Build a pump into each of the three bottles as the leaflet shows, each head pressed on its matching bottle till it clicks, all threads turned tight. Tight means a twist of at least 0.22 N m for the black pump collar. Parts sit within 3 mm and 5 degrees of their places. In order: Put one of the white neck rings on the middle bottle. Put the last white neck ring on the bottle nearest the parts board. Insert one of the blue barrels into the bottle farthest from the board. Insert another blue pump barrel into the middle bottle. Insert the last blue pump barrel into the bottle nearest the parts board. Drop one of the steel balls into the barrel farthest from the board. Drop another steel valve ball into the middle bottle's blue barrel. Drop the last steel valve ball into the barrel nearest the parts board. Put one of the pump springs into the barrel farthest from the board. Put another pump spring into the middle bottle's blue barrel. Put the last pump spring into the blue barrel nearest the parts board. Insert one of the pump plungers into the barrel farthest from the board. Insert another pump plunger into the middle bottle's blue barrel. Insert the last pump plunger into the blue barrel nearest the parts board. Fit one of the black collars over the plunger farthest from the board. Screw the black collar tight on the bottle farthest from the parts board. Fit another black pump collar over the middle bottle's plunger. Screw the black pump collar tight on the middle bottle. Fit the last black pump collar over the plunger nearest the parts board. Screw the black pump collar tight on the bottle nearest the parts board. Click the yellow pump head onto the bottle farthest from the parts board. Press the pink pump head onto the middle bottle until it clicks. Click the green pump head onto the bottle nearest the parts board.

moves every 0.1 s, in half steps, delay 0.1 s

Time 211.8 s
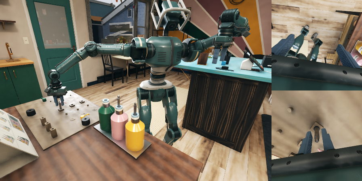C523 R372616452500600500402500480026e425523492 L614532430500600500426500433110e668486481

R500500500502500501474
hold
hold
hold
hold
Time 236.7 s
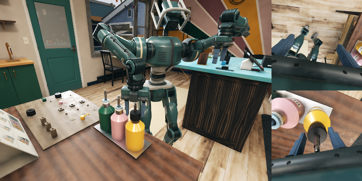C523 R500582375500600500600500493057e460499431 L614532430500600500426500433110e668486481

R500500500500384500500e500500500
R500500500500384500500
R500500500500384500500e499498502
R500500500500384500500e504492501
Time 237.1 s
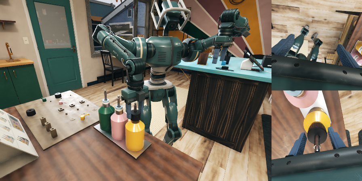C523 R500582375500600500570500571057e460500431 L614532430500600500426500433110e668486481

R500500500498384499500
R500500500498384499500e498500501
R500502500499384502500e502498501
R502498499499384502500
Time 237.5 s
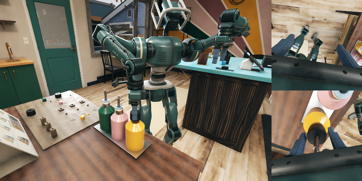C523 R500582375500600500492500600057e459500431 L614532430500600500426500433110e668486481

R500500500500384500500e500500500
R498500499500384500500
R500500500500384500500e498502501
R500500500500384500500e502496501
